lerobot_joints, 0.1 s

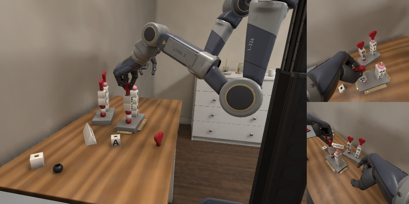R joints -17 32 51 96 20 -111 -39, 470 -198 203, -17 37 -91, 90 43 0, 27, tips 15 18 124, 15 76 125, 6 43 74, -10 40 66, -21 39 60. L joints 23 15 -44 105 10 -73 36, 490 47 176, 3 -39 -92, -100 -7 -1, 0, tips 16 -37 124, 16 -57 125, 7 -45 63, -10 -43 56, -21 -42 51. Torso joints 665. Base. Camera 262 718 321, 18 -94 -28, -98 -19 2
{"right_j1.pos": -16.9, "right_j2.pos": 31.7, "right_j3.pos": 51.1, "right_j4.pos": 95.9, "right_j5.pos": 20.3, "right_j6.pos": -110.9, "right_j7.pos": -39.4, "right_grip.pos": 28, "right_thumb_x.pos": 15.4, "right_thumb_y.pos": 17.7, "right_thumb_z.pos": 124.2, "right_index_x.pos": 15.2, "right_index_y.pos": 76.0, "right_index_z.pos": 125.4, "right_middle_x.pos": 6.3, "right_middle_y.pos": 43.5, "right_middle_z.pos": 74.4, "right_ring_x.pos": -9.7, "right_ring_y.pos": 40.1, "right_ring_z.pos": 66.2, "right_little_x.pos": -21.4, "right_little_y.pos": 39.0, "right_little_z.pos": 59.7, "left_j1.pos": 22.9, "left_j2.pos": 15.1, "left_j3.pos": -43.8, "left_j4.pos": 105.0, "left_j5.pos": 10.3, "left_j6.pos": -72.6, "left_j7.pos": 36.3, "left_grip.pos": 0, "left_thumb_x.pos": 16.4, "left_thumb_y.pos": -37.3, "left_thumb_z.pos": 123.5, "left_index_x.pos": 16.2, "left_index_y.pos": -56.9, "left_index_z.pos": 125.2, "left_middle_x.pos": 6.6, "left_middle_y.pos": -44.9, "left_middle_z.pos": 62.8, "left_ring_x.pos": -10.2, "left_ring_y.pos": -43.3, "left_ring_z.pos": 56.1, "left_little_x.pos": -21.5, "left_little_y.pos": -41.7, "left_little_z.pos": 51.3, "t1.pos": 665.4, "forward.pos": 0.0, "left.pos": 0.0, "turn_left.pos": 0.0}

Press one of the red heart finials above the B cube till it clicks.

{"right_j1.pos": -16.8, "right_j2.pos": 32.0, "right_j3.pos": 51.0, "right_j4.pos": 95.7, "right_j5.pos": 20.1, "right_j6.pos": -110.9, "right_j7.pos": -39.3, "right_grip.pos": 28, "right_thumb_x.pos": 15.5, "right_thumb_y.pos": 17.8, "right_thumb_z.pos": 124.2, "right_index_x.pos": 15.2, "right_index_y.pos": 75.9, "right_index_z.pos": 125.4, "right_middle_x.pos": 6.3, "right_middle_y.pos": 43.5, "right_middle_z.pos": 74.6, "right_ring_x.pos": -9.8, "right_ring_y.pos": 40.3, "right_ring_z.pos": 65.6, "right_little_x.pos": -21.5, "right_little_y.pos": 39.1, "right_little_z.pos": 59.7, "left_j1.pos": 22.5, "left_j2.pos": 15.4, "left_j3.pos": -43.8, "left_j4.pos": 103.9, "left_j5.pos": 10.1, "left_j6.pos": -72.8, "left_j7.pos": 36.6, "left_grip.pos": 0, "left_thumb_x.pos": 22.4, "left_thumb_y.pos": -77.3, "left_thumb_z.pos": 99.9, "left_index_x.pos": 24.9, "left_index_y.pos": -17.6, "left_index_z.pos": 100.2, "left_middle_x.pos": 6.5, "left_middle_y.pos": -44.6, "left_middle_z.pos": 62.8, "left_ring_x.pos": -10.3, "left_ring_y.pos": -43.5, "left_ring_z.pos": 55.6, "left_little_x.pos": -21.0, "left_little_y.pos": -41.7, "left_little_z.pos": 51.5, "t1.pos": 664.4, "forward.pos": 0.1, "left.pos": -0.1, "turn_left.pos": 0.0}
